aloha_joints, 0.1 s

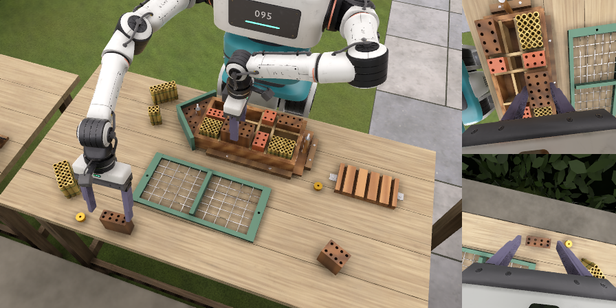R joints 98 12 -122 30 -62 67 10, 721 -234 107, 28 2 -96, 7 -100 0, 94. L joints 108 12 -107 110 103 -72 3, 347 -3 99, 0 0 -100, 100 -1 0, 55. Torso joints 390. Base. Camera 1034 201 1029, -53 -17 -83, -32 95 1
[1.888, 0.204, -1.862, 1.918, 1.793, -1.261, 0.053, 0.43, 1.709, 0.214, -2.131, 0.520, -1.089, 1.162, 0.179, 0.74, 0.390, 0.000, 0.000, 0.000]

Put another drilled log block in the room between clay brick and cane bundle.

[1.879, 0.202, -1.869, 1.920, 1.781, -1.253, 0.059, 0.35, 1.709, 0.214, -2.131, 0.522, -1.089, 1.162, 0.179, 0.74, 0.390, 0.000, 0.000, 0.000]
